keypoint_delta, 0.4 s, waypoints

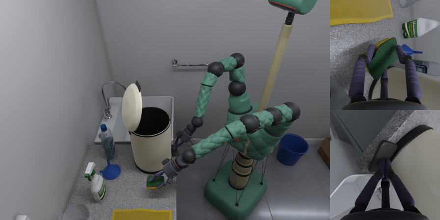R 20 1172 985, -61 75 -24, -4 -33 -94, 2. L -93 1087 680, -76 62 -21, -60 -79 -17, 55. Camera 2114, -2 65 76, 100 4 0

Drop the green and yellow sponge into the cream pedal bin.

R502510501502502496502505505 L528389529503509512502500508
